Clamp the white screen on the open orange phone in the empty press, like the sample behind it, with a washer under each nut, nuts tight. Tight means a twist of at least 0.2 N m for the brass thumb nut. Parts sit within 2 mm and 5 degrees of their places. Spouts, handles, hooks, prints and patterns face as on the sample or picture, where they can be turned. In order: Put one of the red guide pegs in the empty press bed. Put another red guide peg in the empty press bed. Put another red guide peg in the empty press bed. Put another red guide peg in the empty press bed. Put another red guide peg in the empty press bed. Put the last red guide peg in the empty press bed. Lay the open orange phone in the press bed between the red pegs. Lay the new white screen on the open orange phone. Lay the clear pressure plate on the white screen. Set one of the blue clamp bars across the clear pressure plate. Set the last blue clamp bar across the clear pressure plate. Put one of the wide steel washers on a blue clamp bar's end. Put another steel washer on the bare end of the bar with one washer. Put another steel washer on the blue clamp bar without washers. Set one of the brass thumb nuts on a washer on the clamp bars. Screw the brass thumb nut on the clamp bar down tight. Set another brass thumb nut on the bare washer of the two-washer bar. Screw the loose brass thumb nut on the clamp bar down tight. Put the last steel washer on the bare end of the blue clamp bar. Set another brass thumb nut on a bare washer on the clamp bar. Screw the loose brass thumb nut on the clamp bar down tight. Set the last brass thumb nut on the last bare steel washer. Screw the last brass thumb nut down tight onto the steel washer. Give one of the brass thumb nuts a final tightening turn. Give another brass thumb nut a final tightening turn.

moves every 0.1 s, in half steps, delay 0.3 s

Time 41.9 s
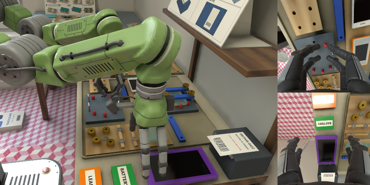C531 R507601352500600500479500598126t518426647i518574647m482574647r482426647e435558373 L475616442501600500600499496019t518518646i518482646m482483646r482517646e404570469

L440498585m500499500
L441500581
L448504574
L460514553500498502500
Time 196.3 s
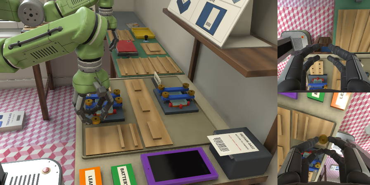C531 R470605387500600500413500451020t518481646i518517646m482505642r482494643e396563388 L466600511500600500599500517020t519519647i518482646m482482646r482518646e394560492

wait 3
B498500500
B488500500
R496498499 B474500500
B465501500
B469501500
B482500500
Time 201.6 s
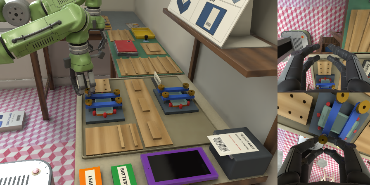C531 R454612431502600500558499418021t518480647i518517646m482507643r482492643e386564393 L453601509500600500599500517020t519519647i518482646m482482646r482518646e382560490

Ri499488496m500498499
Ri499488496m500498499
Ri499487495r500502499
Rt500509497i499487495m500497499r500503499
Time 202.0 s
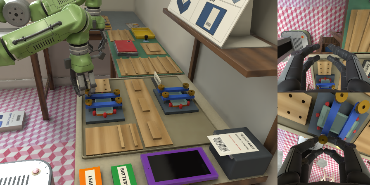C531 R454612430502600500557499418021t518480647i518517646m482507643r482492643e387565394 L453601509500600500599500517020t519519647i518482646m482482646r482518646e382560490

Rt500510497i499486495
R500500500i499486495m500496499
R500502500i499486495r500504499
R498502500i499486495r500504498
R498504500
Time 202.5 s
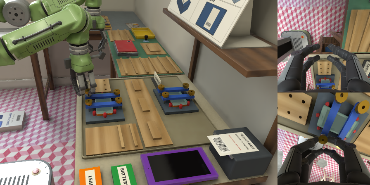C531 R454612430502600500557499418020t518481647i518517646m482506643r482493643e387565394 L453601509500600500599500517020t519519647i518482646m482482646r482518646e382560490

R498506500
R498506498
hold
Rt500508497i499489496m500500499r500500499
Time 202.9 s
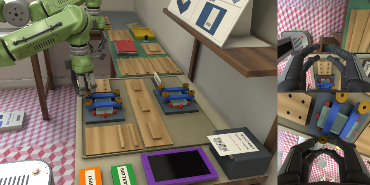C531 R455613431502600500557499418020t518481647i518517646m482506643r482493643e387566394 L453601509500600500599500517020t519519647i518482646m482482646r482518646e382560490

Rt500506498i499492497m500502500r500498500
Ri499491497
R498500500500506500500i499491497r500499501
R496500501500516500500i499491497
R495500503498530500500
R495500505500548500500
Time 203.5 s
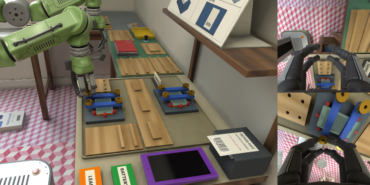C531 R455614430502600501558499418020t518481647i518517646m482507643r482491643e387566394 L453601509500600500599500517020t519519647i518482646m482482646r482518646e382560490

R495500505500552500500
R495500503500542500500
R495498503500524500500t500503499i499496499
R494498501502510502500t500501500i500500501
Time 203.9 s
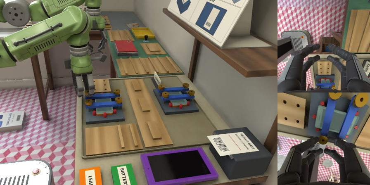C531 R454614431502600500540499408020t518481647i518517646m482508643r482491644e387567394 L453601509500600500599500517020t519519647i518482646m482482646r482518646e382560490

R490498499501502504500t500499500i500501500m500501500r500499500
R488498496t500498500i500501499m500502500r500498500
R484498496
R478498495
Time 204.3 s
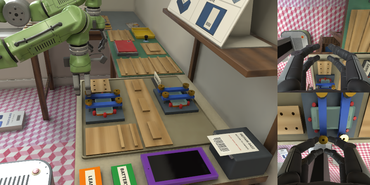C531 R454614432502600500520500402021t518481647i518518647m482508643r482491644e387568394 L453601509500600500599500517020t519519647i518482646m482482646r482518646e382560490

R475500495
R476498495t500501500i500500501m500507502r500494502
R482498496m500508503r500493502
Ri500501501m500508503r500493502
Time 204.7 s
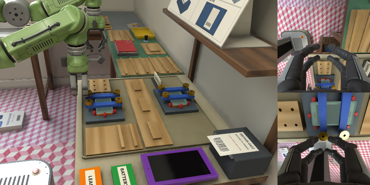C531 R451614431500600500520500402024t518479647i518519646m482509643r482489644e385568393 L453601509500600500599500517020t519519647i518482646m482482646r482518646e382560490

hold
Rm500503501
hold
R523500497r500499500
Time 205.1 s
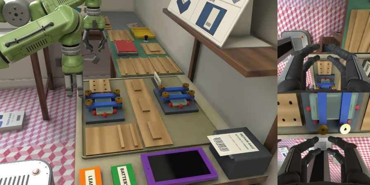C531 R447613431500600500520500402023t518480647i518519647m482516646r482483646e383568392 L453601509500600500599500517020t519519647i518482646m482482646r482518646e382560490

R564500492m500501500
R594500503
R604498524t501503499
R556500536t501505499
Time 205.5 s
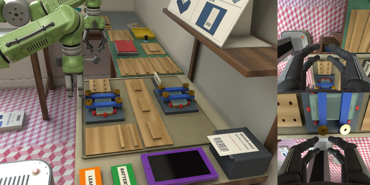C531 R449614431500600500520500402024t518480647i518520647m482519647r482481646e384568392 L453601509500600500599500517020t519519647i518482646m482482646r482518646e382560490

R478498527t500501500
R413498502
R389496473
R437498461m500494499
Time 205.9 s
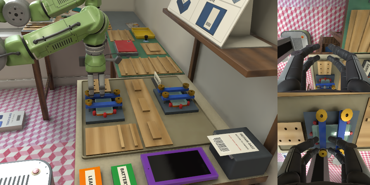C531 R466614435499600500520500402023t518480647i518520647m482520647r482479647e399566400 L454601509500600500599500517020t519519647i518482646m482482646r482518646e382560490

R518502470m500498500
R585502497
R607502527
R560502536t501506499
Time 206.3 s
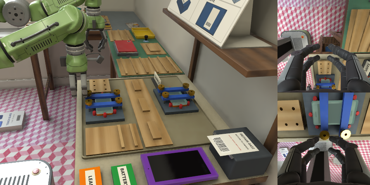C531 R450614431501600500520500402025t518480647i518522647m482520647r482480646e385568393 L453600508501600500599499517020t519519647i518482646m482482646r482518646e381560490

R478496525t500502500
R409496500
R389496473t500499500m500497499
R436498463
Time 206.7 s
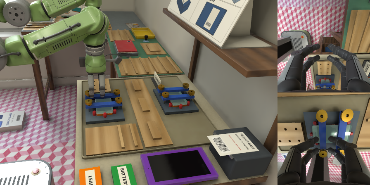C531 R466614435499600500520500402024t518480647i518520647m482519647r482479646e399566400 L454601509500600500599500517020t519519647i518482646m482482646r482518646e382560490

R520502472
R587502498
R609502527
R560502536t501505499
